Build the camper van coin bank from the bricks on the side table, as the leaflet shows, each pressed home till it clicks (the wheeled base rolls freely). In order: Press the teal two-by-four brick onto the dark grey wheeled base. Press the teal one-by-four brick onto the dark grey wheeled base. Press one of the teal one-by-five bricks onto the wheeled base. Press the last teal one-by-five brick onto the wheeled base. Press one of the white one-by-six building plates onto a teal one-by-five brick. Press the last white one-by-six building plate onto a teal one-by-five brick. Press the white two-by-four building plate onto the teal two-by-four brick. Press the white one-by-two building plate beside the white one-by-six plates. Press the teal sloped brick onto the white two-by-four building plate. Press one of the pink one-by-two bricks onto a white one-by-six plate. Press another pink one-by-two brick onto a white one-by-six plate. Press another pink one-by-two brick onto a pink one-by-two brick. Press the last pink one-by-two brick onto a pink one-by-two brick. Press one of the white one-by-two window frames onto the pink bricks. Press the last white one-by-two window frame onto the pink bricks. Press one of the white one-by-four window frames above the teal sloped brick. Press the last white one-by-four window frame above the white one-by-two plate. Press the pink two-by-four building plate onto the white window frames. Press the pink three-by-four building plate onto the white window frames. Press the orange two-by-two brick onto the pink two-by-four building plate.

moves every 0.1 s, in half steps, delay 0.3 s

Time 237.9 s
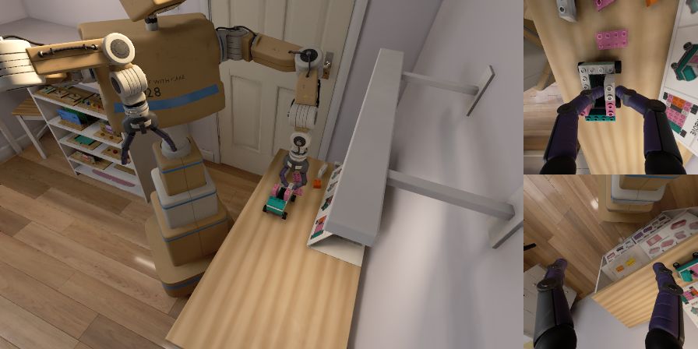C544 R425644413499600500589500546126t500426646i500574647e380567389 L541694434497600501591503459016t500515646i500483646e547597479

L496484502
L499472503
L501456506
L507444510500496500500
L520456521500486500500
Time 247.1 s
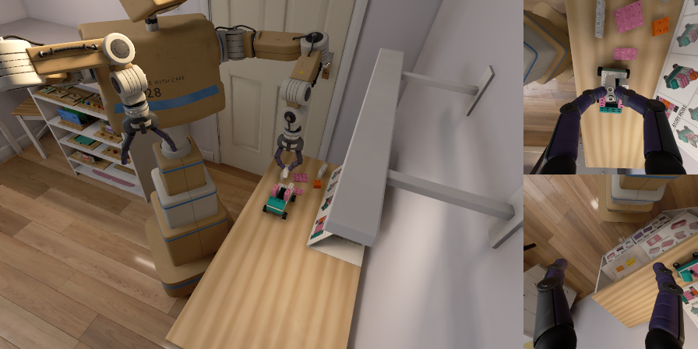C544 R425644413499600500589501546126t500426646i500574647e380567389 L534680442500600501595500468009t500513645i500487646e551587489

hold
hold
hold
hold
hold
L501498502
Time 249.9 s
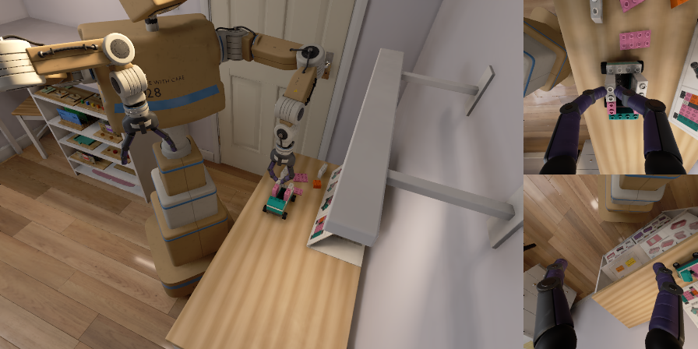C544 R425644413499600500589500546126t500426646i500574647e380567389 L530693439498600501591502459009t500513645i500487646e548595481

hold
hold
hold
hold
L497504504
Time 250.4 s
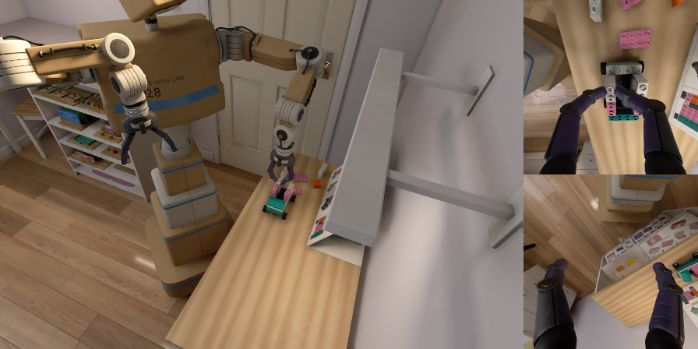C544 R425644413499600500589500546126t500426646i500574647e380567389 L530694439499600501591502459009t500513645i500487646e548596481

L499506503
L499508503
L499508503
L497506504
L496506505
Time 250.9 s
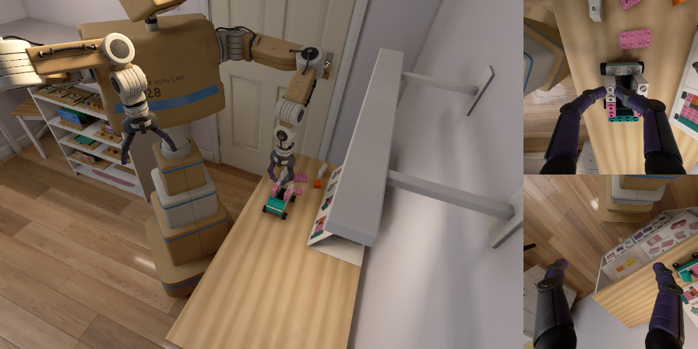C544 R425644413499600500589500546126t500426646i500574647e380567389 L530694439499600501591502459009t500513645i500487646e548596481

hold
L497504504
L497500504
L497496504
L499496503
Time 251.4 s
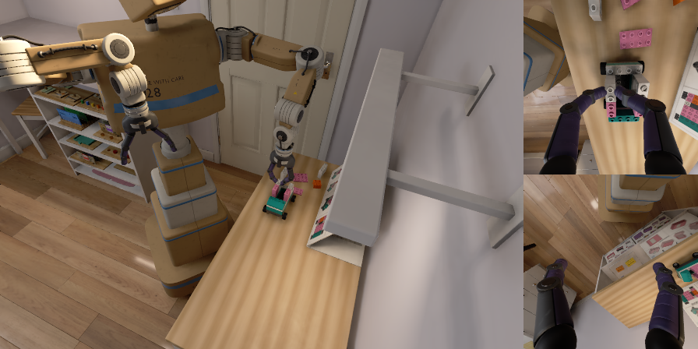C544 R425644413499600500589500546126t500426646i500574647e380567389 L530695439499600501591501459009t500513645i500487646e548597481

hold
hold
hold
hold
hold
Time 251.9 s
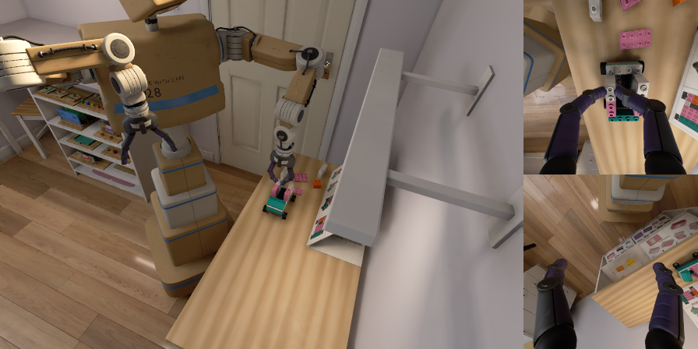C544 R425644413499600500589500546126t500426646i500574647e380567389 L530694439499600501591502459009t500513645i500487646e548597481

Lt500489495i500518492
Lt500501500i500501500
Lt500502500i500498500
Lt500504500i500496500
Lt500507500i500493500
Lt500507501i500493500
Li500495500
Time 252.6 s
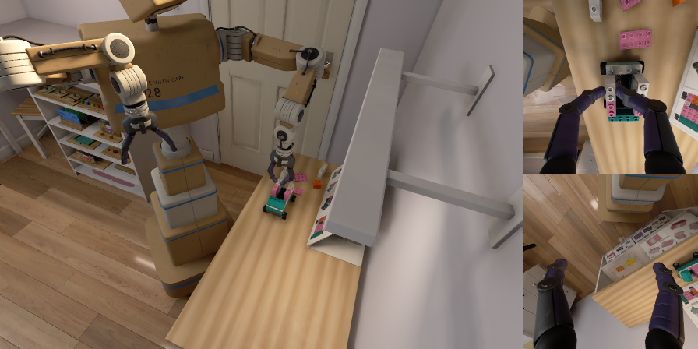C544 R425644413499600500589500546126t500426646i500574647e380567389 L530694439499600501591502459013t500515645i500485647e548597481

Li500498500
L496490502
L496478502
L499464503e498474501
L503450505500498500500
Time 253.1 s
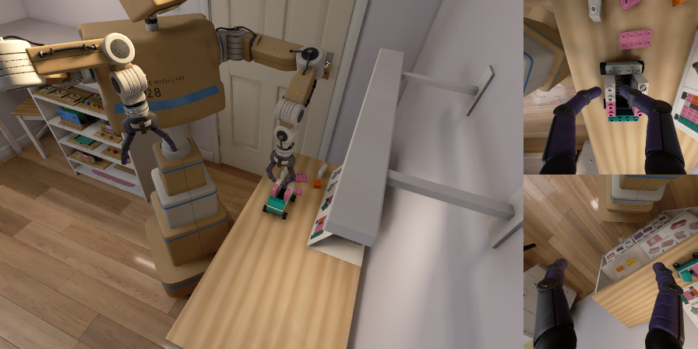C544 R425644413499600500589500546126t500426646i500574647e380567389 L530694439499600501591502459027t500522646i500478646e548597481

L511452512500492500500
L527472524500486500500
L538490529500478500500
L544504536500468500500
L544512536502462499500
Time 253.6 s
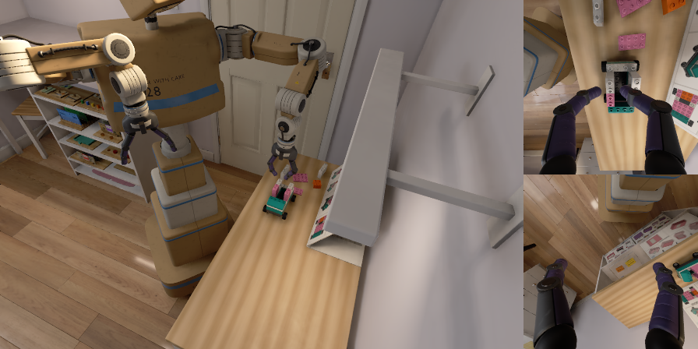C544 R425644413499600500589500546126t500426646i500574647e380566389 L532686440499600501592501461028t500522646i500478646e549591484

L545514537502460499500
L544512536499460498500
L543512534499460498500
L544512536502460499500
L544512536502462499500
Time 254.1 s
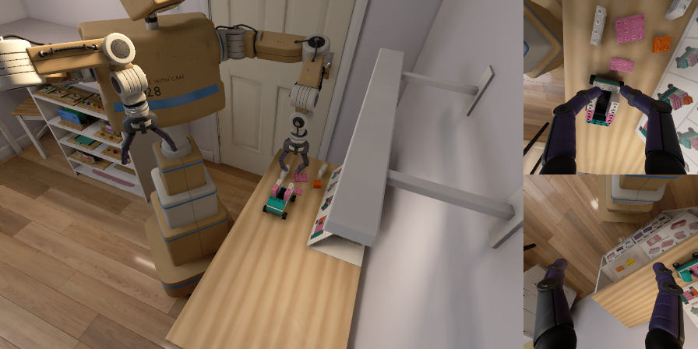C544 R425644413499600500589500546126t500426646i500574647e380566389 L543687449498600501599502489028t500522646i500478646e554592495

L544512536499462498500
L544512536499460498500
L544512536499460498500
L544512536501460497500
L541512535501462497500
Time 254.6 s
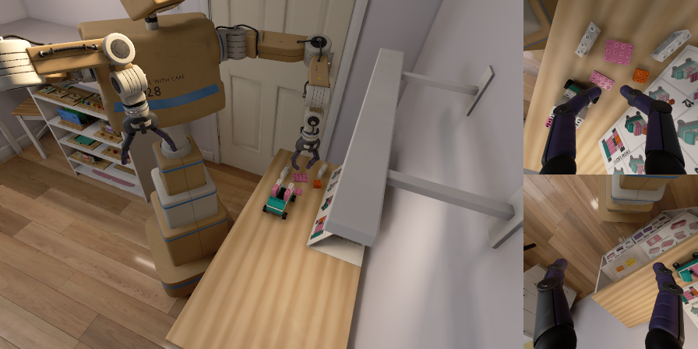C544 R425644413499600500589500546126t500426646i500574647e380566389 L555691458499600500597501525028t500522646i500478646e556595505

L541512535500462500500e503504514
L544512536500460500500
L544512536499462498500
L543514534501464497500
L541516535501466497500
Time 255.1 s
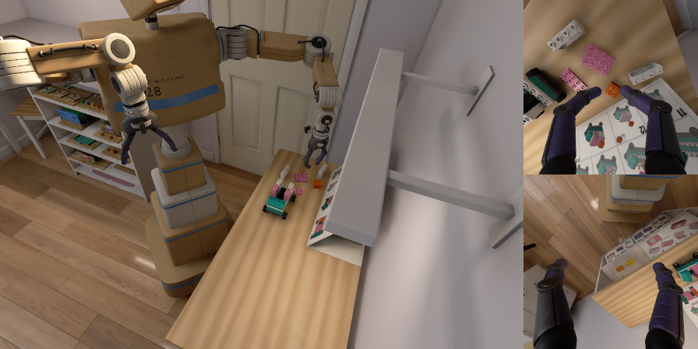C544 R425644413499600500589500546126t500426646i500574647e380567388 L568695467499600500582501558028t500522646i500478646e557598512

L534518530499470498500
L525518521499480498500
L513510511500490500500
L503504505
hold
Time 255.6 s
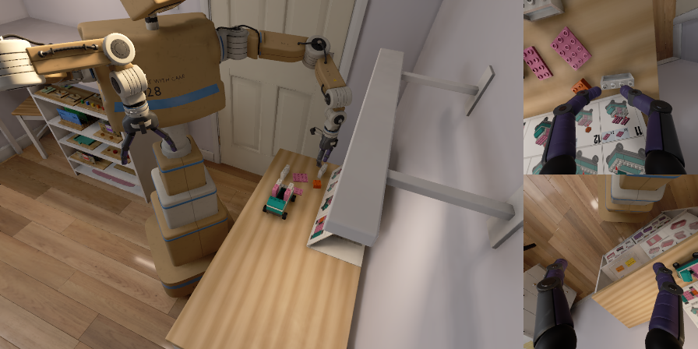C544 R425644413499600500589500546126t500426646i500574647e379567388 L579700476500600500559500581028t500522646i500478646e557601516

L496496500501500497500
hold
hold
hold
hold
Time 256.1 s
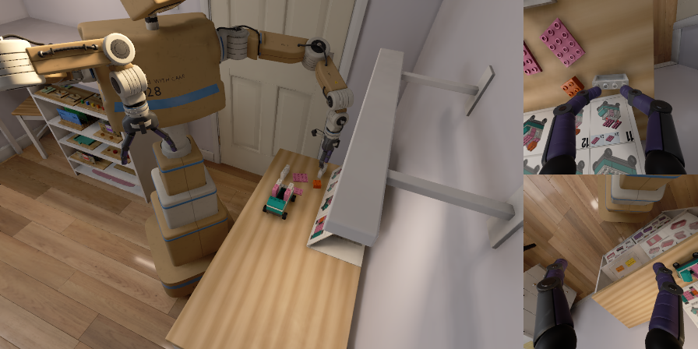C544 R425644413499600500589500546126t500426646i500574647e379567388 L581702477500600500555500584028t500522646i500478646e557602515

hold
L496496500
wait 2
L496496502
hold
L496498502t500506500i500494500
L496504502t500518500i500482500
L498514501498498501500t500526500i500474500
L498528501
L498536501
L498532501
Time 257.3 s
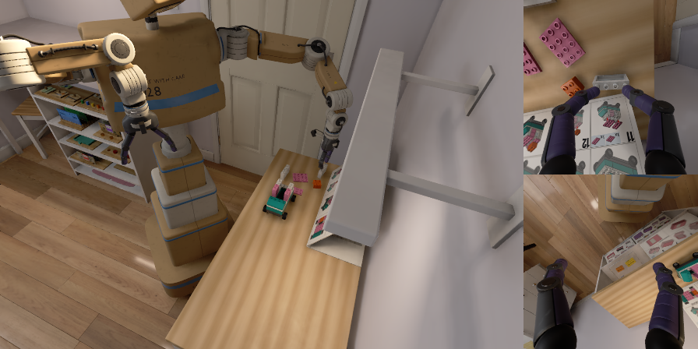C544 R425644413499600500589500546126t500426646i500574647e379567388 L581703477500600500555499584039t500528646i500473647e557602515

L496520502
L496508502
hold
hold
hold
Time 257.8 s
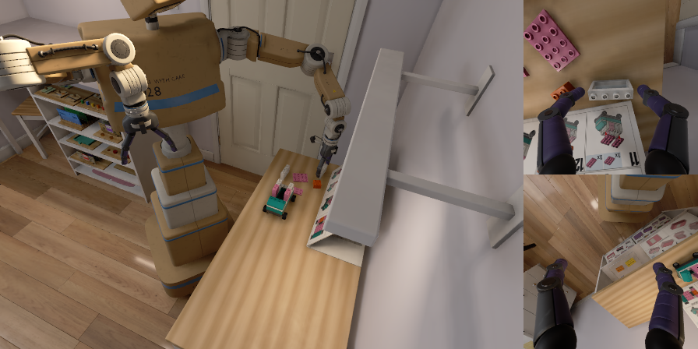C544 R425644413499600500589500546126t500426646i500574647e379567388 L581711477500600500554500584080t500549646i500452646e557606512

Lt500494500i500505500
hold
Li500505500
Li500505500
Lt500496500i500505500
Lt500496500i500505500
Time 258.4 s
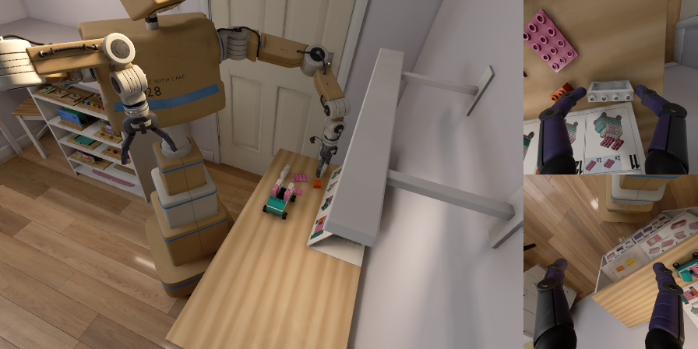C544 R425644413499600500589500546126t500426646i500574647e379567388 L581712477500600500554500584072t500544646i500456646e557607512

Lt500496500i500505500
Lt500495500i500505500
Lt500495500i500501500
Lt500491498i500513498
Lt500483496i500527494
Lt500476493i500539488
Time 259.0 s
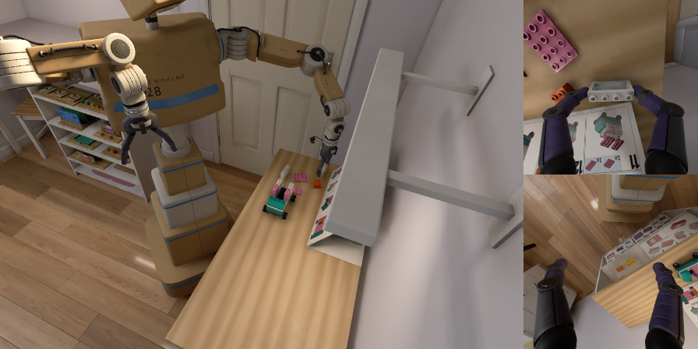C544 R425644413499600500589500546126t500426646i500574647e379567388 L581712477500600500554500584061t500539646i500462647e557607512

L496490500
L496480500t500474493i500538487
L497462499500502500500i500538488
L496440500500508500500
L490426494500518500500
L482428487501530502500
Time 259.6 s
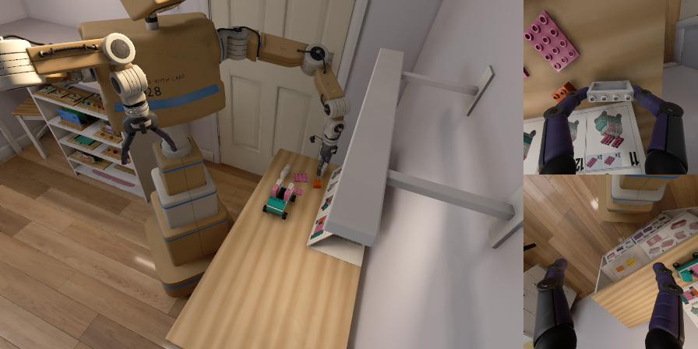C544 R425644413499600500589500546126t500426646i500574647e379567388 L581710477500600499554500584057t500537646i500463646e557606513

L473434476503538501500e501468488
L464444467502538499500e501468481
L457454457500538500500
L449462450501540502500
L442472442501540502500
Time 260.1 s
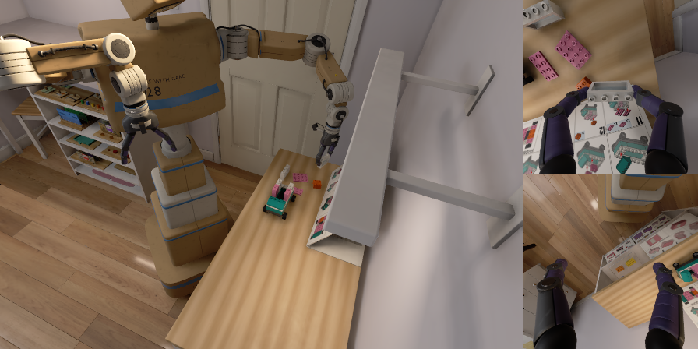C544 R425644413499600500589501546126t500426646i500574647e379567388 L578694474500600500570500572057t500537646i500463646e558598517

L437482441500538500500
L436488439500538500500
L436490439500540500500
L436490439500540500500
L435490437500540500500
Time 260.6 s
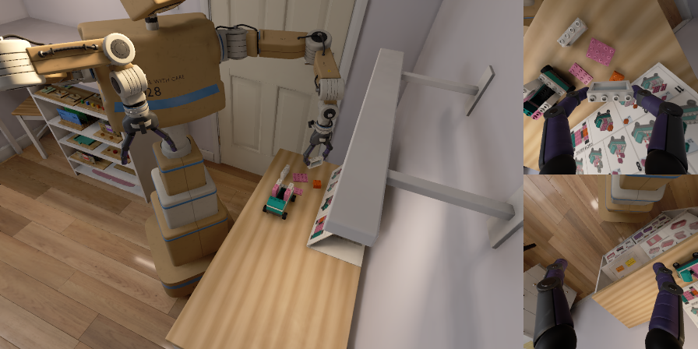C544 R425644413499600500589501546126t500426646i500574647e380567389 L565686460500600500590500543057t500537646i500463646e557593508

L436490439501538502500e476488429
L438488438499538503500
L438488438498540501500
L438490438498540501500
L437494441500538500500
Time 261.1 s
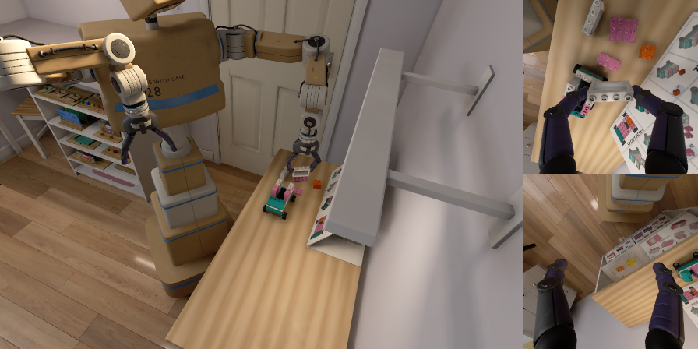C544 R425644413499600500589501546126t500426646i500574647e380566389 L549684443500600501600500508057t500537646i500463646e553591491

L440498443500538500500
L454502456497534499500
L471506475497526499500
L485508490500516500500
L494504497500506500500
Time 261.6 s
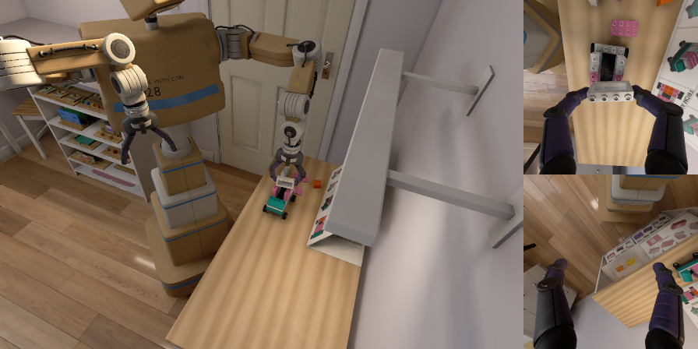C544 R425644413499600500589501546126t500426646i500574647e380566389 L533683427499600501596501472057t500537646i500463646e543590474

hold
hold
hold
hold
L499496503
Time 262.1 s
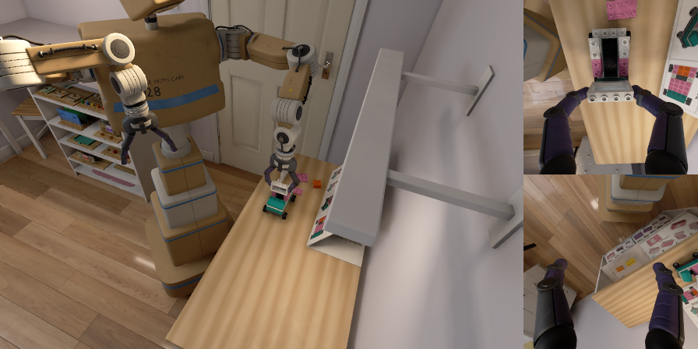C544 R425644413499600500589500546126t500426646i500574647e380566389 L529685423500600500591500459057t500537646i500463646e540591470

L500496504
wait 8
L498504501500502500500
L499510503501502502500
L497520504
L497524504
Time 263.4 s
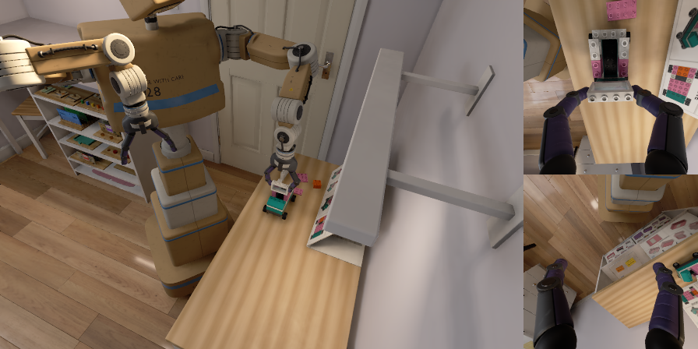C544 R425644413499600500589500546126t500426646i500574647e380566389 L530684423500600500591500459057t500537646i500463646e540591470

L499522503
L499514503
L499508503
L499504503
L498502505
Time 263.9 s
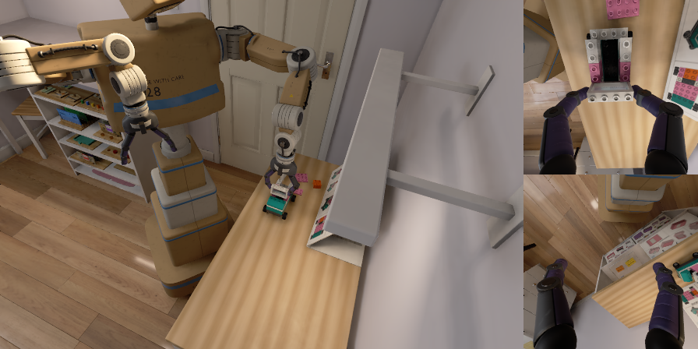C544 R425644413499600500589500546126t500426646i500574647e380566389 L530690423499600501591502459057t500537646i500463646e540594470

L498502505
L498502505
L500504504
hold
L499502503
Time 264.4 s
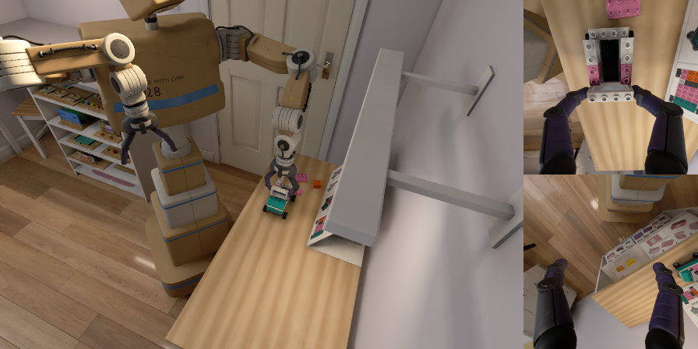C544 R425644413499600500589500546126t500426646i500574647e380566389 L530692424499600500591501459057t500537646i500463646e540596470

hold
L496498502
hold
hold
hold
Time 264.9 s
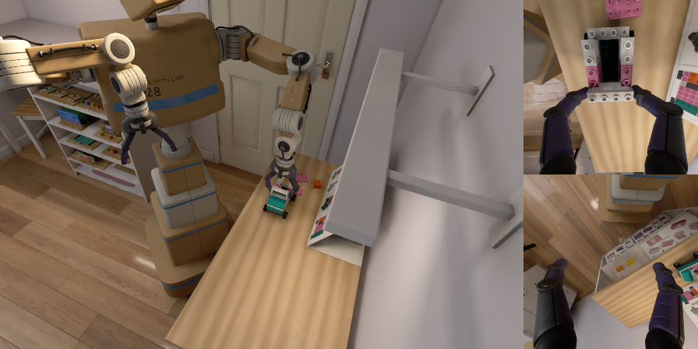C544 R425644413499600500589500546126t500426646i500574647e380566389 L530693424499600501591501459057t500537646i500463646e540596470

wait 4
L499506503
L499512503
L497514504
L496510502
L496506502
L498502501
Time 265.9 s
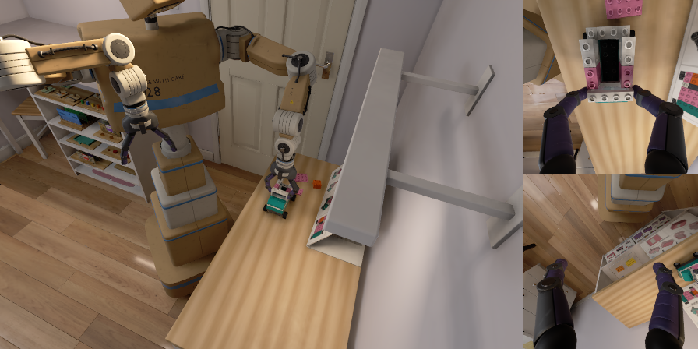C544 R425644413499600500589500546126t500426646i500574647e380566389 L530695424499600501591501459057t500537646i500463646e540597470

L499502503
hold
hold
hold
L497504504t500470492i500545483
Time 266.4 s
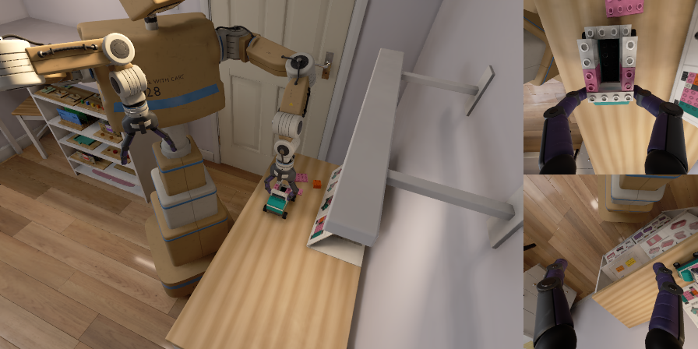C544 R425644413500600500589500546126t500426646i500574647e380566389 L530697424499600500591501458057t500536645i500463646e540599469

L497508504t500469491i500546481
L499510503
L499510503i500546481
Li500546482
L500508504500500500500
L500502504
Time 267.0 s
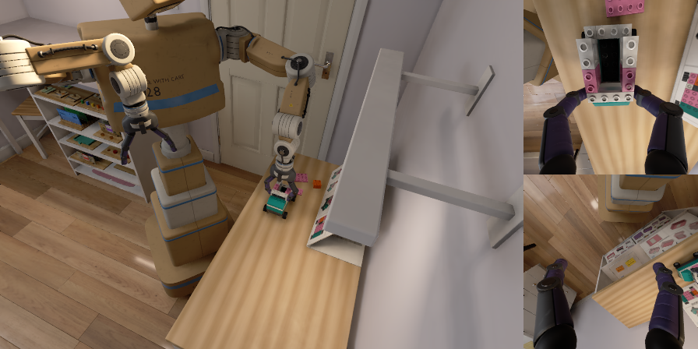C544 R425644413499600500589500546126t500426646i500574647e380566389 L530698424499600500591501459057t500536645i500463646e540599469

L500496504
L499496503
L499496503
hold
hold
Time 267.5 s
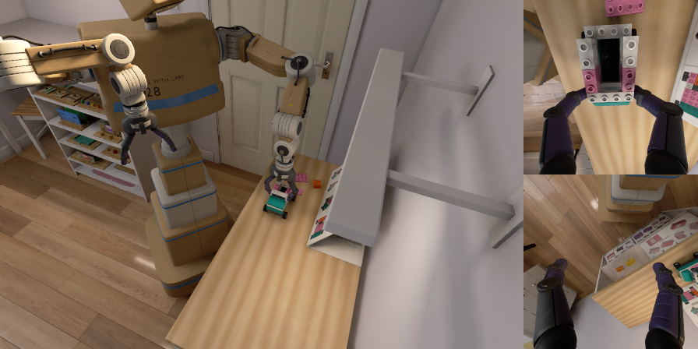C544 R425644413499600500589500546126t500426646i500574647e380567389 L530698424499600500591501458057t500537646i500463646e540599469

hold
L497496499
L496496497
L494496492
L492496489
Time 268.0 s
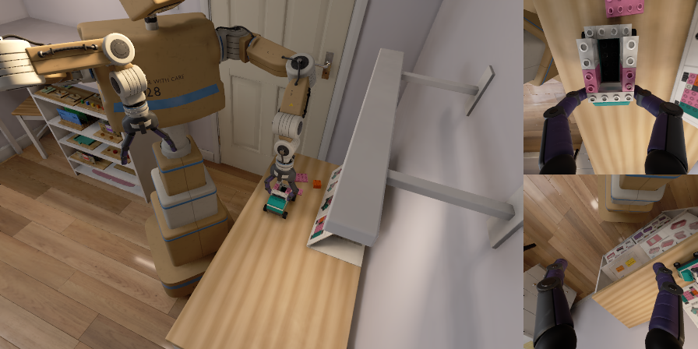C544 R425644413499600500589500546126t500426646i500574647e380566389 L530697424499600500591501459057t500537646i500463646e540599470

L489496483
L487496480
L485496481
L485496481
L489496483
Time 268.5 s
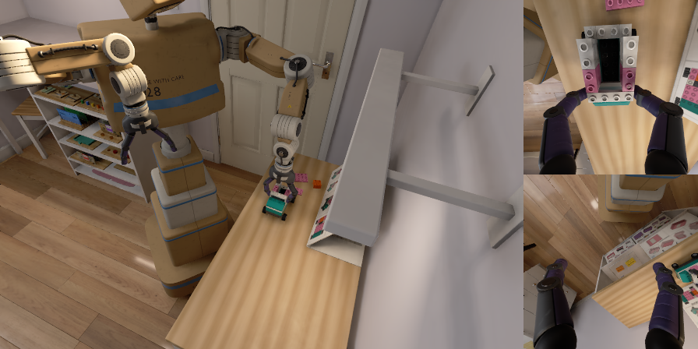C544 R425644413499600500589500546126t500426646i500574647e380566389 L529697421499600500591501459057t500537646i500463646e538599467

L491496487
L494496492
L495496496
hold
hold
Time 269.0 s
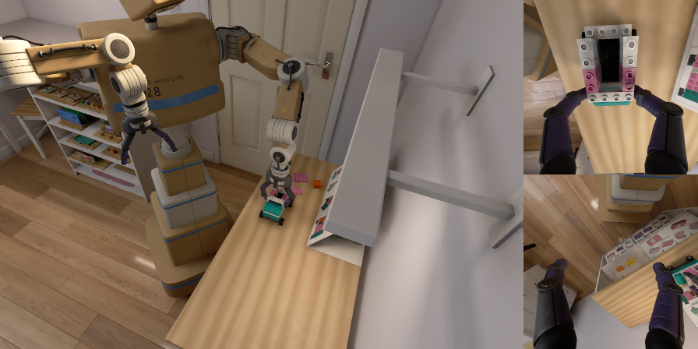C544 R425644413499600500589500546126t500426646i500574647e380566389 L526697416499600500591501458057t500537646i500464646e533600463

hold
L499498503t500484497i500525494
Lt500501500i500501500
Lt500502500i500498500
Lt500504500i500496500
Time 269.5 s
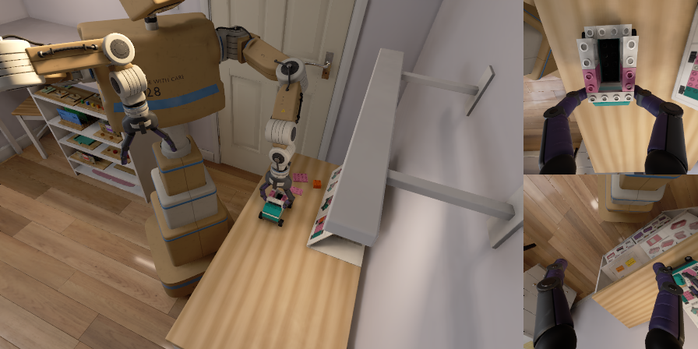C544 R425644413499600500589500546126t500426646i500574647e380566389 L526697415499600500591501458057t500537646i500463646e532600462

Lt500510500i500491500
Lt500511500i500489500
Lt500508500i500492500
Lt500503500
Li500499500
